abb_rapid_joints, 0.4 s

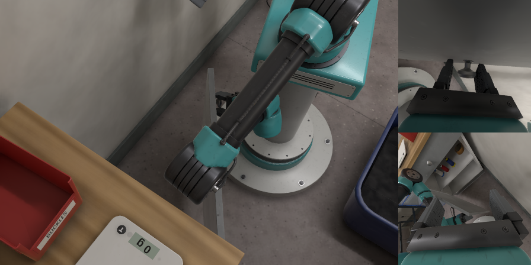R joints -21 52 137 147 45 9, 368 140 862, 30 77 -56, 71 -58 -40, 94. L joints 68 93 144 -60 -82 -13, 225 224 530, 85 -33 -41, 19 -53 83, 46. Camera 105 949 1653, 11 -47 -88, -95 -31 4
T_ROB_R: MoveAbsJ [-21.5,51.8,137.5,147.4,45.3,9.1], vmax, fine, tool0;
T_ROB_R: g_MoveTo 94.0;
T_ROB_L: MoveAbsJ [68.4,92.6,144.0,-59.8,-81.8,-13.1], vmax, fine, tool0;
T_ROB_L: g_MoveTo 45.5;

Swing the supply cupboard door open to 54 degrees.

T_ROB_R: MoveAbsJ [-21.5,51.8,137.5,147.5,45.3,9.1], vmax, fine, tool0;
T_ROB_L: MoveAbsJ [68.5,92.6,143.9,-59.8,-81.6,-13.2], vmax, fine, tool0;
T_ROB_L: g_MoveTo 65.2;
